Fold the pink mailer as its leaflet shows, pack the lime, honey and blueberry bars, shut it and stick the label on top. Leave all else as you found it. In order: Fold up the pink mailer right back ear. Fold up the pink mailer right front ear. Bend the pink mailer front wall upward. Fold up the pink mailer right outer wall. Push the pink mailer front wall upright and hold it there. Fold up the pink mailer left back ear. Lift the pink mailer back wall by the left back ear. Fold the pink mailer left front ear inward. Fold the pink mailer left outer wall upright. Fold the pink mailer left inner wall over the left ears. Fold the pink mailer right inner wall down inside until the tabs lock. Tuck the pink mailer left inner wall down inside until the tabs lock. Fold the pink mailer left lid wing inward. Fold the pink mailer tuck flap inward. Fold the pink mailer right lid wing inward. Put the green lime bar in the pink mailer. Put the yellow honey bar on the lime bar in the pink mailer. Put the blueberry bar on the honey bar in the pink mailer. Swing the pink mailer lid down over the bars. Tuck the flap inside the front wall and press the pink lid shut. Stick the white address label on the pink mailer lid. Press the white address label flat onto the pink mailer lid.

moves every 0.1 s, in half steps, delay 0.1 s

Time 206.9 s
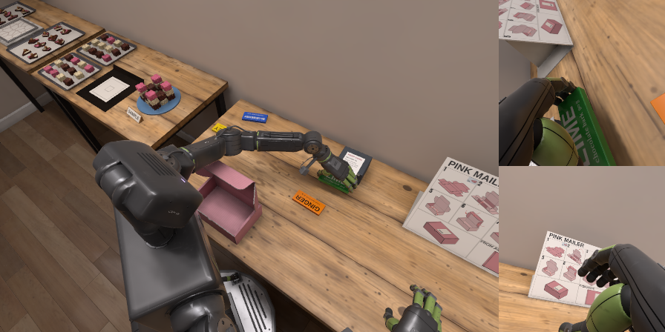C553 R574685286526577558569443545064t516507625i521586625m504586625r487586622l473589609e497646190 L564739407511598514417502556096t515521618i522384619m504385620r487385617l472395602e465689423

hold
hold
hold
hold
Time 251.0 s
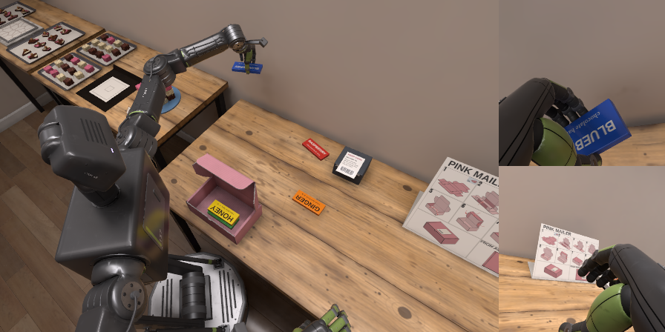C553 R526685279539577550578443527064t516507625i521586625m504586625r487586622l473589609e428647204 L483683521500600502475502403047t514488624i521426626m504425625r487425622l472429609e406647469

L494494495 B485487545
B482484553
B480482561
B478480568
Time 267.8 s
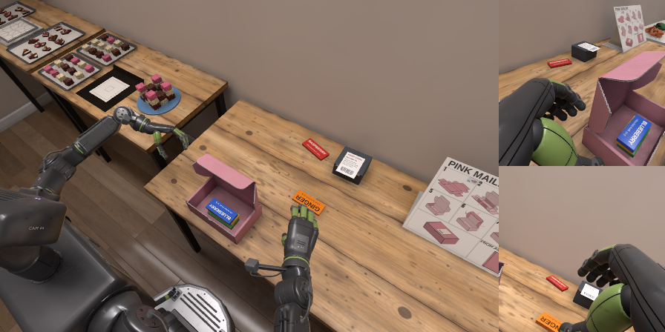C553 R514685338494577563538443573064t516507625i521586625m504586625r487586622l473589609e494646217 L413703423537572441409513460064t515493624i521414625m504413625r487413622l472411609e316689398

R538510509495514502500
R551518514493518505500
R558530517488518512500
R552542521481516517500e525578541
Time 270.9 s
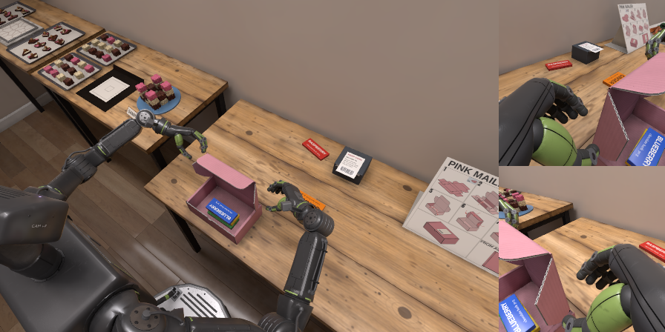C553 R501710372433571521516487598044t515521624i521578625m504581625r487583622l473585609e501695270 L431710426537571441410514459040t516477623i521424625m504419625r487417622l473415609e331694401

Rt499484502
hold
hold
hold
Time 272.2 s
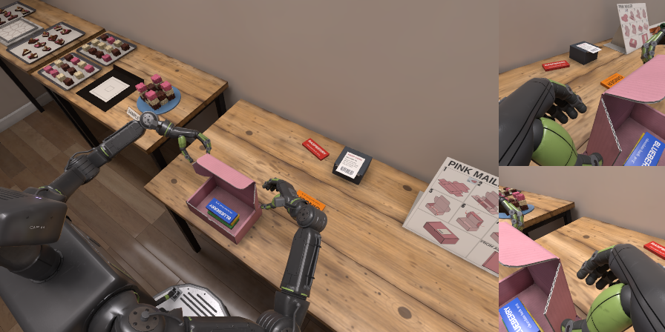C553 R495710376433571520516488598054t515512625i521582625m504582625r487582622l473584609e500696273 L435710422537571440410512459055t515488624i521418625m504418625r487418622l473416609e334695401

R450500516507500495500t501511499i500494500 L528498456508500493500t500489499i500506500m500503500
R455500505513500491500t501521496i500488499m500493499 L517500459511500490500t502478495i500512498m500507499
R461504488520500485500t500499500i500499500m500499500e494516466 L499504462520500485500t500501500i500499500m500501500
R469508472525500481500t500493500i500502500 L482508463525500481500t501507501
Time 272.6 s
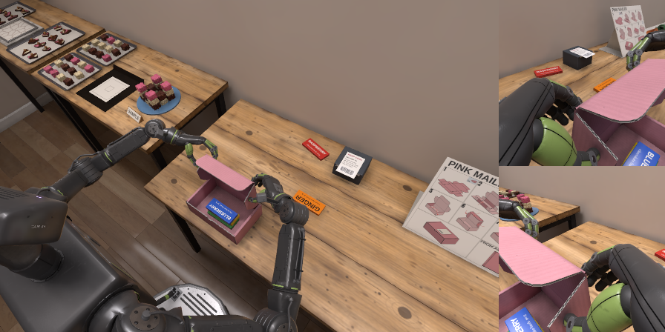C553 R485710381436573524516482597040t515522624i521576625m504578625r487579622l473581609e498699273 L442710413540572444410518460040t514479623i521425625m504422625r487421622l473419609e335698399

R471512464528500478500t500487502i500506501 L474512463528500478500t500513502e445518471
R473514465531502477500t501491500 L473516465529500476500t501509501i500497501
R475518468531502477500t501494500i500502500 L474520465529500476500
R476522471528500478500t502497500i500500499 L477522469528500478500
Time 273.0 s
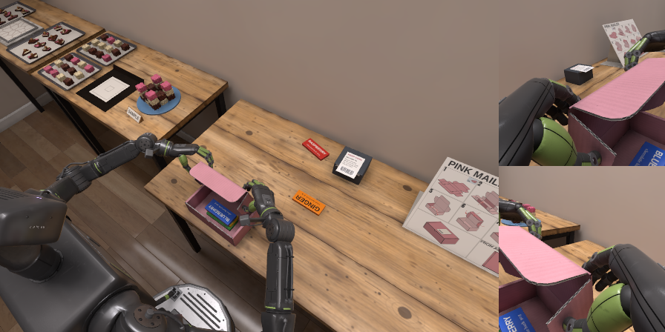C553 R479713375448575540511460591050t514513624i521580626m504578625r487579622l473581609e495703260 L438713407552575459415540466050t514486624i521420625m504422625r487421622l473419609e324702393

R476524471528500478500t501501500r500496500l500496500 L479526470530502479500t501495500i500502500r500505500l500505500
R479524470528500478500t501510500i500495500m500498500r500494500l500495500 L479528470530502479500t501485499i500506499m500502500
R480528473528500478500 L481530471528500478500t501477496i500511498m500505499
R481532475530502479500 L480534473529500476500t501476495i500514498m500506499
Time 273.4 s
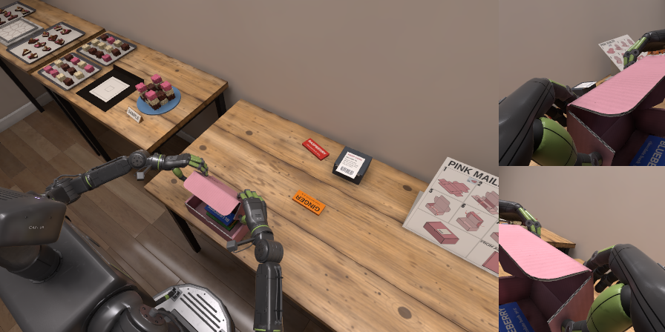C553 R475718369460573556502440580051t515512624i521580625m504578625r487576622l473578609e489708249 L434718401564573476423560477050t515485625i521419626m504422625r487424622l473423609e315707384

R483534476528502478500t500506499i500494499m500498500r500498500l500498500 L482536473529502476500t501491498i500509499m500502500
R485532480527502477500t500505499m500498500r500498500l500497500 L483534481527500482500t500499500m500502500r500503500l500503500
R492520489518500486500t500505500m500497500r500497500l500497500 L479516499511500492500t500504501i500501500m500499500r500501500l500501500
R497506496t501504500i500496500l500497500 L476496513493500505500t500503501i500498500m500499500r500499500l500499500
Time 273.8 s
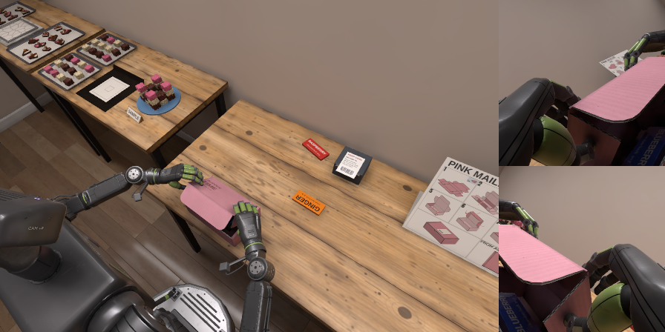C553 R471725365472565571492425565041t515519624i521575625m504575625r487573622l473575609e474718243 L430724396576565491434575491031t515471622i521423625m504427624r487426622l473425609e312717368

R500500500501500498500t501503500r500498500 L486486511480500515500t500504500i500496500m500496500r500496500l500496500
Rt501502500i500496500r500498500l500498500 L496482500472500522500t500505500i500494500m500494500r500494500l500494500
R498500499t500501500i500497500 L500482496469500523500t501514501i500490500m500490500r500488500l500489500e485438568
Rt500499500 L500482496469500523500t501529501i500483501m500481501r500482500l500485498e495444562
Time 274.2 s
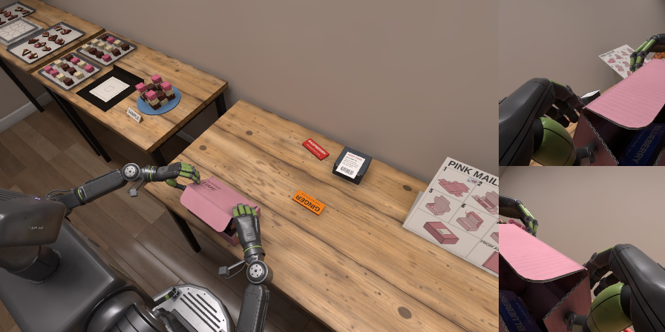C553 R471726364473563573490423563038t515521624i521576625m504573625r487570622l473572609e471720243 L427723398569570483428567482040t514476623i521420625m504424624r487424622l473422609e308711375

L501482494468500525500t502531499i500487500r500483499l500488498e503456548
L501482494468500525500t501517500l500493498e510468538
Ri500498500 L503484495469500523500t500503500m500496500l500496499e516474532
L503486495469500523500t500496501l500496498e518482527
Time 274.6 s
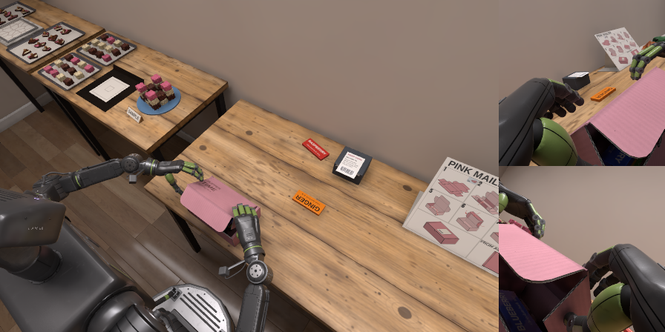C553 R471726364473563573490423563040t515520624i521576625m504573625r487569622l473571609e471720243 L427720396556575465418547469086t515506624i521404625m504405625r487405621l472407608e308701386

L503484493469500523500l500497499
L507486490469500523500
Rt500499500 L511486487471500524500
L518486480474500521500
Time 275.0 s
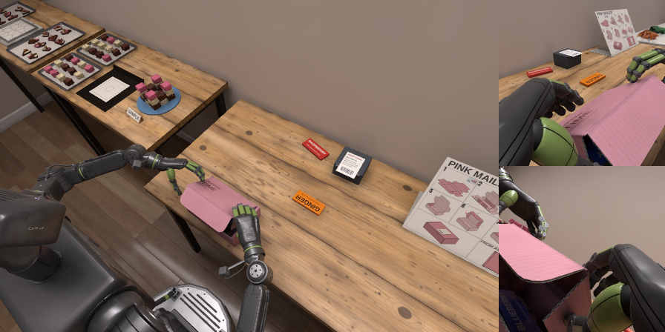C553 R471726364473563573490423563040t515520624i521576626m504573625r487569622l473571609e471720243 L428717394543573448411524461083t515502625i521404625m504404625r487404621l473404607e313698391

L546486460485500513500
L572488439
Rm500501500 L585490430500500500500
L584494432
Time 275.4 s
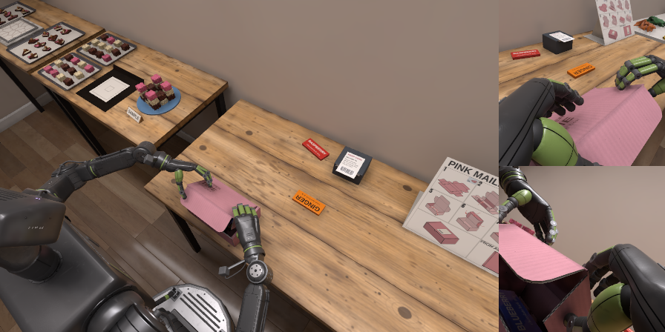C553 R471726364473563573490423563041t515519624i521576626m504573625r487569622l473571609e471720243 L437715386535570438409510459083t515502625i521404625m504404625r487403621l472403606e324699395

L564508446
L542520465
L517518484
L503506495
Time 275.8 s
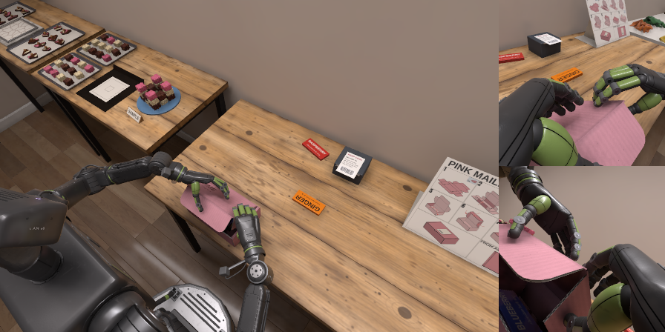C553 R471726364473563573490423563041t515519624i521576626m504574625r487569622l473571609e471720243 L451717374535571438409510459083t515502625i521404625m504404625r487403621l472403606e338705394

Lt499500500
hold
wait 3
L496498498
hold
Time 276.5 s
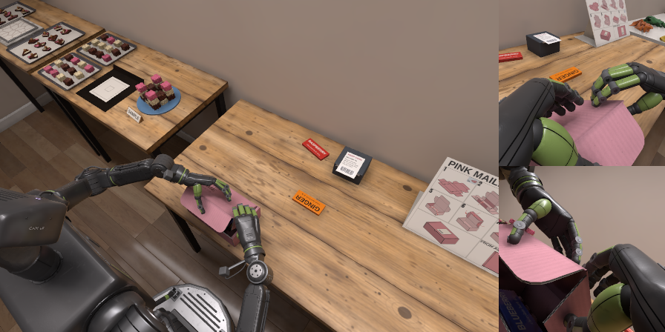C553 R471726364473563573490423563041t514518624i521576626m504574625r487569622l473571609e471720243 L452718374535570439409510459084t516503625i521404625m504404625r487403621l472403606e339706394

hold
Lt499500499
hold
R507496495 L493502497t499495500i500506500m500505500r500506500l500504502
R521490488 L486510493501502498500t500493500
R539488501493500505500t501498500i500502499m500503500r500503500l500504500e534480508 L485512495504502497500i500506500m500505500r500506500l500504502
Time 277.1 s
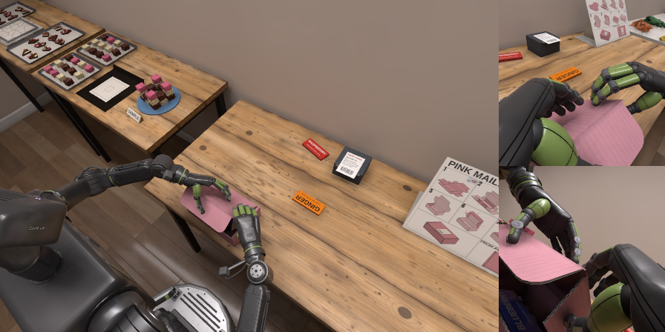C553 R472726364473563573490423563041t515518624i521575626m504574625r487569622l473571609e471720242 L451718373535570439409510459082t515502624i521405625m504405625r487405621l472404606e338706393

R556492531481500515500t500497500i500504500m500504500r500510500l500510500e563470539 Lt499495500m500501500l500503501
R565500558473500523500m500504500e572468568 Lt499492501i500505501m500503500
R564508566472500526500e560470582
R558516568472500526500 Lt499493500i500504500l499500500
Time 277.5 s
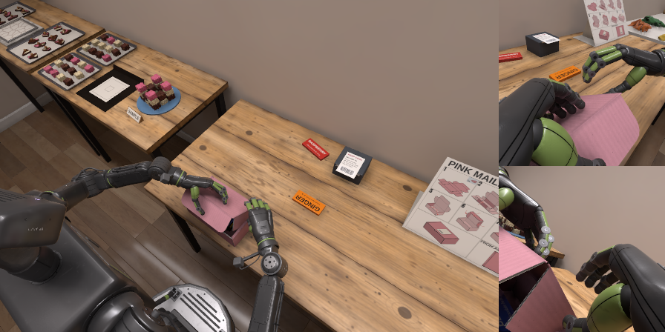C553 R483725369466568565498431572047t515516624i521578625m504578625r487577622l473579609e482715250 L450719373536571439409512460069t516495624i521411625m504409625r487409621l473410609e336706393

R549524568470500525500 Lt499497500i500501500l500503500
R537532571471500524500 Lt499499500i500499500m500501500l500502500
R524538574471502524500 L497500496t499501500i500498500l500501499
R503542572471502524500t500499500i500501500r500501500 Lt499500500i500500499m500502500l499495499
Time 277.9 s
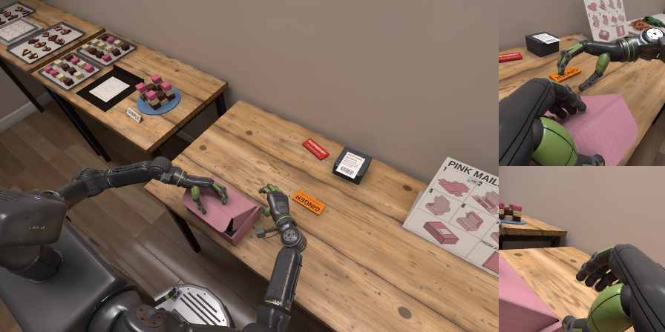C553 R494731384452573549510449585048t515516624i521578626m504579625r487579622l473581609e489710271 L450719373536571439409512460064t516491625i521414626m504410625r487409621l473416611e336706393

R480540568471500524500 Ll499493498
R462538561471500524500 Lt499500500
R451536556471502524500
R442534547471502524500m500501500l500501500
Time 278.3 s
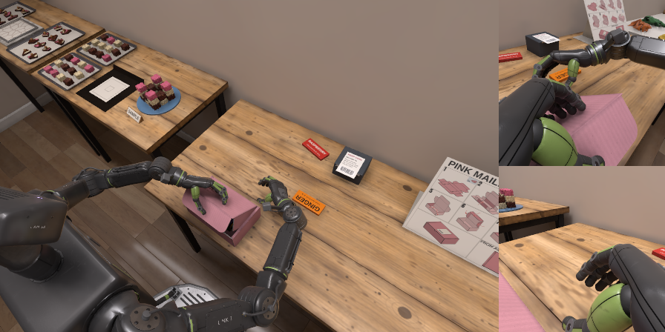C553 R490740399438571533518472594049t515515624i521579626m504579625r487580622l473581609e487705292 L450720373536571439409512460064t516492625i521414625m504410625r487409621l473411609e336706393

R436530540471500524500
R446522525477500520500 L498500499504500497500i500499501
R468508502 L499502502508500493500t499501500r500502501l500499500
R486500489 L502504505514500489500t499496500i500505501l500506500
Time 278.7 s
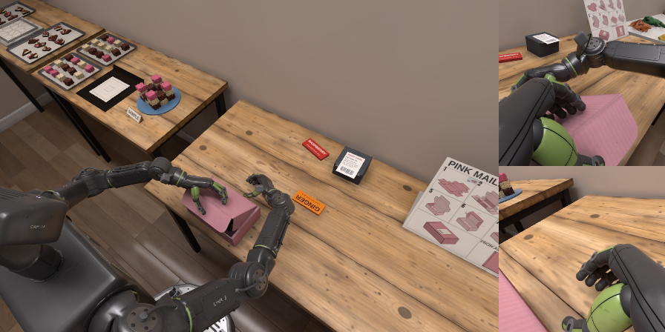C553 R478747407426564519521496598049t515515624i521579626m504579625r487580622l473582609e481702306 L450720373536571440409513460064t516492625i521414625m504410625r487409621l473411609e336706393

L502504505517500488500t499494500i500507500l500502500
L503506508514500489500t499492500m500501500r500501500l500505500
L503506508509500491500t499491499i500505499m500502500
L503506508507500495500t498490499i500505500m500504500l500505500
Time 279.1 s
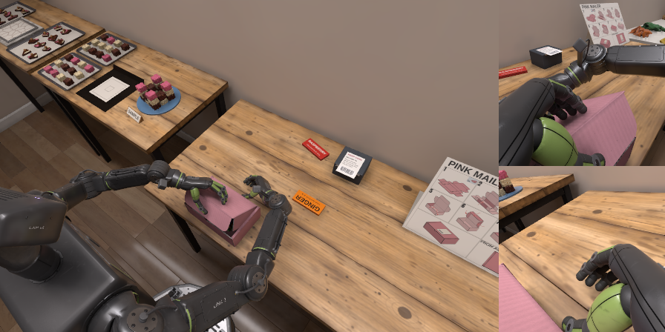C553 R476747406426564519521496598049t515515624i521579626m504579625r487580622l473582609e482704304 L450721374542574447411524462058t517489625i521419626m504412625r487411622l473414609e334707391

L503506508506500496500t498489498i500506499m500505499r500501500l499504500
L503506508507500495500t498489498i500508499m500506499l499505500
L504506506507500495500t498489499i499508499m500505500r500501500l500504500
L500508504510500494500t499490499i499509499m500504500r500501500l500504500
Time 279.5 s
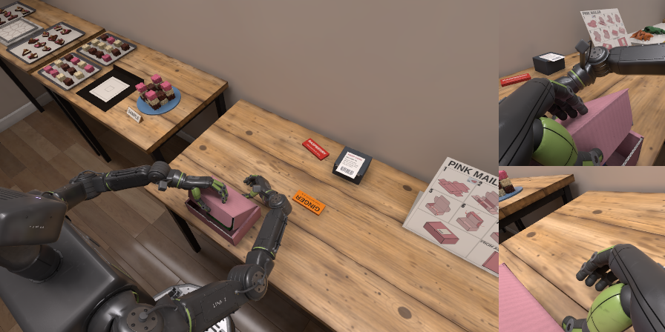C553 R476747406426564519521496598049t515515624i521579626m504579625r487580622l473582609e481704304 L451722376546574451412530463048t517483624i522423625m504417625r488412622l472420609e333708391

Rt501498500 L496514500516500490500t499490499m500504500l500503500
L494518495519500487500t500489498i499510499m500504500r500502500l500503500
L494518495520500485500t499488498i499510499m500504500l500503500
Rt501498501 L493522492521500484500t499487497i499511498m500504499r500502500l500503500
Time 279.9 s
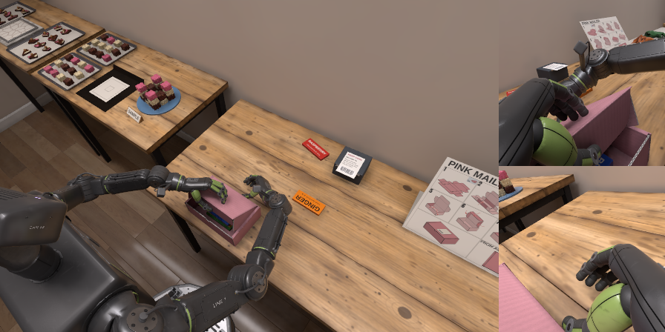C553 R476747406426564519521496598049t515515624i521579626m504579625r487580622l473582609e481704304 L451724377551575459415540467040t517479624i522426625m504422625r488413622l472425609e331709389

L488532488521500484500t500486497i499512498m500504499r500502500l500503500
L485534484516500490500t500494499i499506499m500501500r500501500l500501500
L485528484503500499500t501502500i500499500m500499500r500499500l500498500
Rt500498500 L488520483495500506500t501504500i500498500m500498500r500497500l500496500
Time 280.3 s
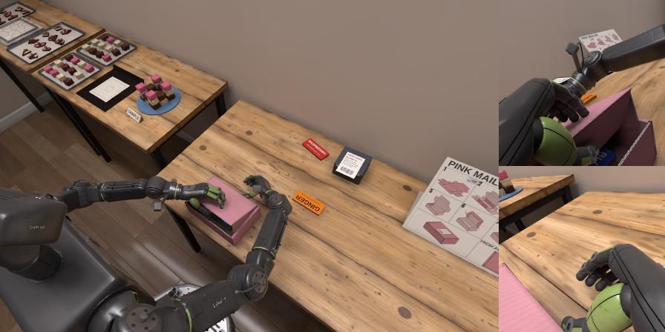C553 R476747406426564519521496598049t515515625i521579626m504579625r487580622l473582609e481704304 L449730375560574469420554474035t517475623i521427625m504423625r488415622l472428609e326712384

L492514485491500509500t500503500i500498500m500499500r500499500l500496500
L493508483491500509500t499500500
L494506484490500506500t499500500i500498500m500501500r500499500l500497500
R513484491t501499499 L493512483494502504500t498499500i500499500m501503500r500503500l500498500
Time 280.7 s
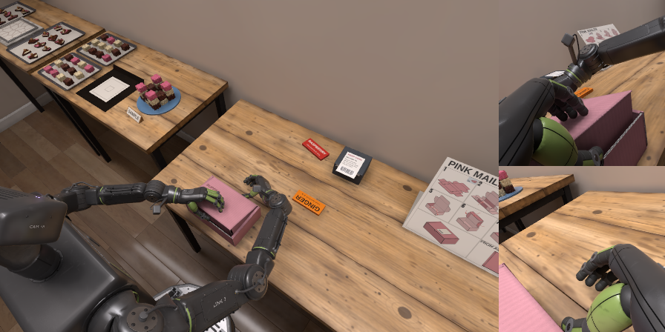C553 R476747406426564519521496598050t515514625i521579626m504579625r487580622l473582609e482704304 L447733373557575466418550471048t519483624i521424625m503416625r488414622l472424609e325714382

R542458478 L490524480500502500500m501505500r500505500
R560438467e543474472 L489530481505502498500t499498500r500506500
R563436457t500501500e546472464 L493532483506500496500t500499500m500505500r500506500
R557436450 L494530488505500498500t500501500i500499500m500502500r500506500
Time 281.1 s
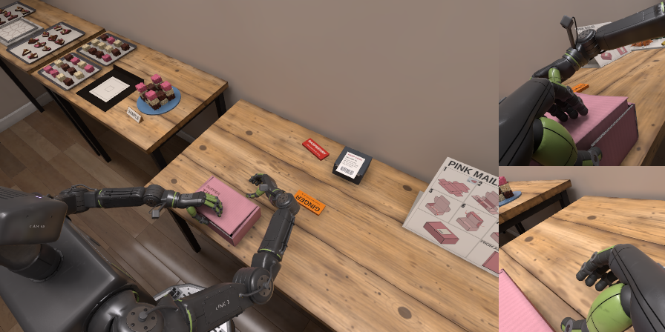C553 R484740402426564519522496598051t516513624i521579626m504579625r487580622l473582609e487701300 L446737370557575466418550472046t517482624i521423625m504419625r488415622l472422609e323715380

R552438443 L495526491503500499500
R551438440 L498520495r500506500
R549442439t499500500 L498518495
R543448443 Lm499501500r499508500
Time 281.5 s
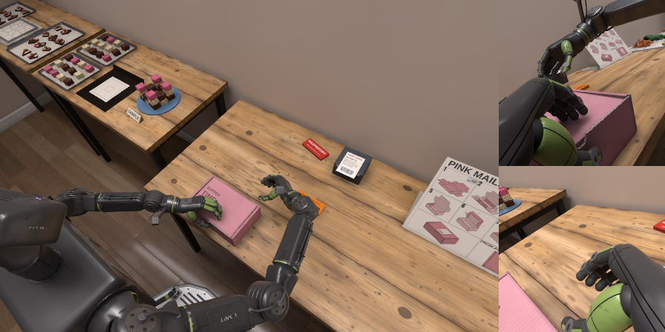C553 R496726390426565519522496598050t516514624i521579626m504579625r487580622l473582609e495697290 L445741369560574469420554473046t517482624i521422625m505420625r488415622l472422609e322716378

R536458453 L500516496497502505500r499509500
R524472469 L495494491r499510500
R511486487 L490454484r499510500
L488438483r500510499
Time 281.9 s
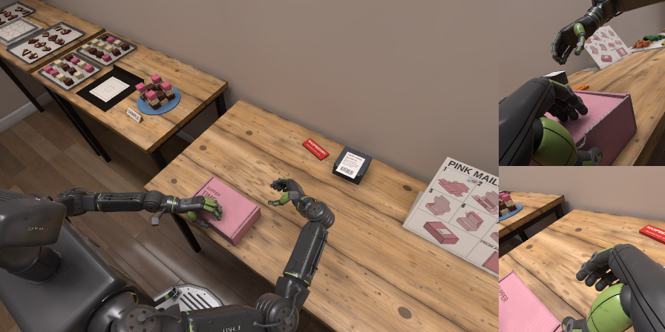C553 R504717381426564519522496597050t515514624i521579626m504579625r487580622l473582609e500693282 L445740368560574470420554474046t517483624i521422625m504421625r488416622l472422609e321715378

L491460491t500501500i500499500r500501500l500497500
L495488497t499502500m500499500r500496500
R496498498 Lt499503500r500495500l500497500
hold
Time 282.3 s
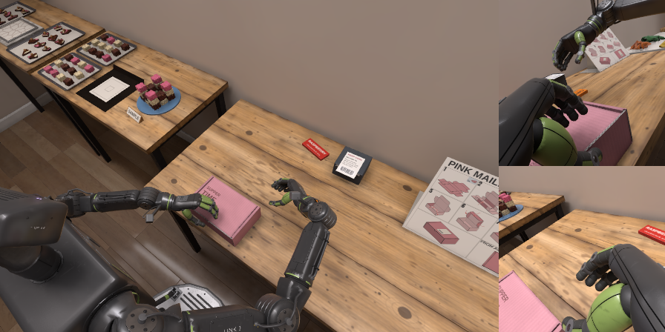C553 R504717380426564519522496598050t515514624i521579626m504579625r487580622l473582609e500693281 L443732366559575468419552473047t517483624i521421625m504421625r487424622l472419609e320716377

R506500496503504495500t500505500i500495500m500495500r500495500l500490500 L498474499499496502500t499502500
R518504491508512484500 L497432501498492504500r500499500
R525506485512518475500i500495500r500495500l500496500 L495402502498488504500
R528508483511522472500t500504500i500494500m500495500r500494500l500498500e506502445 L495392502500486504500
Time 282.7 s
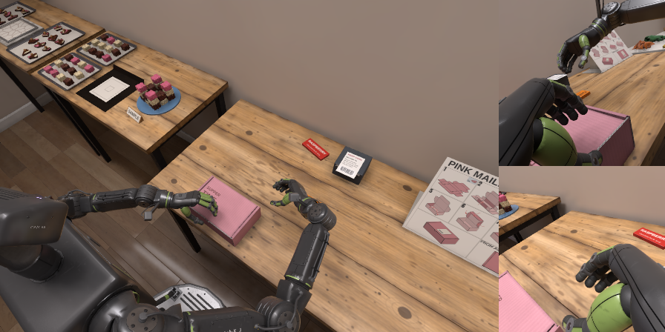C553 R506718380430568523525493597043t515517624i521576626m504576625r487576622l472574609e500694278 L443726367558575469419551471050t516486624i521421625m504420625r487420621l472418609e321717376

R528508484511522472500t500504500 L494394504499488506500
R527510486513520473500m500496500 L494394508497488505500
R526510488513520473500i500498500m500499500 L488402521497488505500
R527510486511520472500t501512498i500493499m500497500 L475412539499488506500
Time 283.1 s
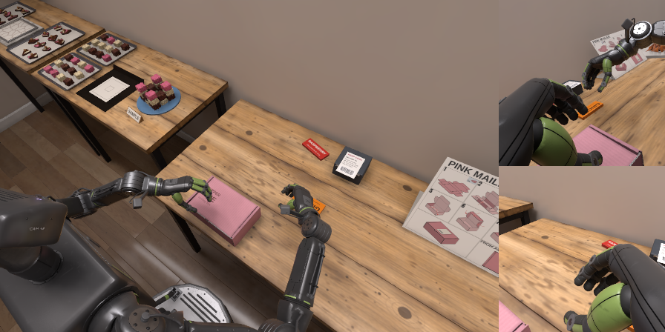C553 R513721377450577539537477590034t515522624i521570626m504571625r487571622l472573609e501695267 L442703368558577474420547462050t515486624i521421625m504420625r487420621l472418609e330718379

R526508488510520474500t500504499i500498499m500499500 L462434560500488504500
R524508487510520474500t501511498i500495499m500496500 L453462575500488504500
R524510487511520472500t499495501i500504500m500501500 L448482586499488506500
R524512487513520473500i500504501 L448492588497488505500
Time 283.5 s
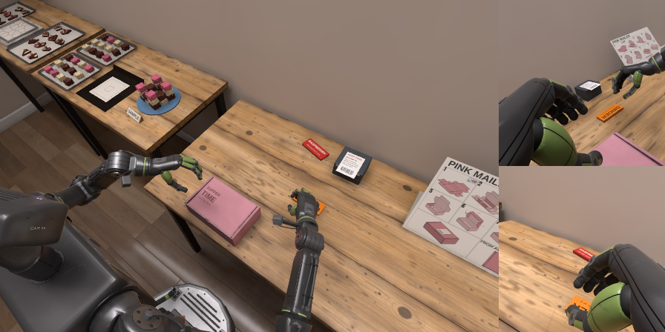C553 R521723375474581552543462582023t516529623i521566625m504569625r487570622l472573609e500695258 L435689381557580479422544455050t515486624i521421625m504420625r487420621l472418609e329709389

R524512487513520473500 L448496588498488504500
R526510488511518472500 L448496588500488504500
R526510488511520472500 L448496588499488506500
R528512489513520473500 L448498588499488506500
